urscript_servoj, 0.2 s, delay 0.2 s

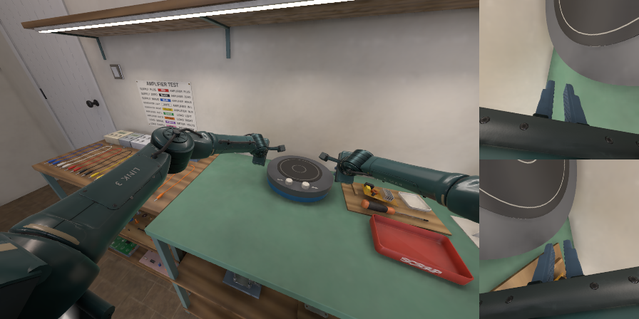R joints 92 14 -115 48 -113 36 -33, 772 -156 102, 76 0 -65, 65 0 76, 16. L joints 94 14 -118 48 70 -35 -34, 774 159 107, 76 0 -65, -65 0 -76, 16. Torso joints 335. Base. Camera 113 33 487, 80 30 -51, 35 -94 0
servoj([1.6143, 0.2497, -2.0061, 0.8416, -1.9647, 0.6308, -0.5821]) # right
rq_move(218) # right
servoj([1.6424, 0.2396, -2.0632, 0.8352, 1.2286, -0.6077, -0.5876]) # left
rq_move(219) # left
set_torso([0.335])
set_base([0.000, 0.000, 0.0000])

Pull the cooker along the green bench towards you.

servoj([1.5996, 0.2438, -2.0022, 0.8116, -1.9516, 0.6174, -0.6074]) # right
servoj([1.6241, 0.2170, -2.0567, 0.7928, 1.2412, -0.6016, -0.6097]) # left
set_base([0.000, -0.001, 0.0003])
